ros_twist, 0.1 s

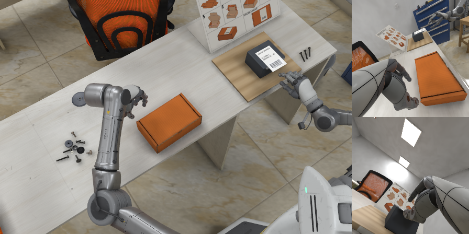R 556 -408 109, 90 4 -44, 44 1 90, 12, tips 15 30 135, 17 70 136, 6 47 80, -11 43 71. L 726 150 138, -13 -4 -99, -35 93 1, 31, tips 13 -18 134, 17 -84 135, 7 -47 80, -11 -44 71. Base. Camera 95 367 1302, 40 -24 -88, -53 -85 -1

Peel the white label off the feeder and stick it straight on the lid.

right_twist: {linear: {x: 0.028, y: -0.109, z: -0.020}, angular: {x: -0.02, y: -0.19, z: -0.04}}
right_gripper: {position: 0.012}
right_thumb: {thumb_x: 0.000, thumb_y: 0.000, thumb_z: 0.000}
right_index: {index_x: 0.000, index_y: 0.000, index_z: 0.000}
right_middle: {middle_x: 0.000, middle_y: 0.000, middle_z: 0.000}
right_ring: {ring_x: 0.000, ring_y: 0.000, ring_z: 0.000}
left_twist: {linear: {x: 0.000, y: 0.000, z: 0.000}, angular: {x: 0.00, y: 0.00, z: 0.00}}
left_gripper: {position: 0.030}
left_thumb: {thumb_x: 0.000, thumb_y: 0.000, thumb_z: 0.000}
left_index: {index_x: 0.000, index_y: 0.000, index_z: 0.000}
left_middle: {middle_x: 0.000, middle_y: 0.000, middle_z: 0.000}
left_ring: {ring_x: 0.000, ring_y: 0.000, ring_z: 0.000}
cmd_vel: {linear: {x: 0.000, y: 0.000}, angular: {z: 0.00}}
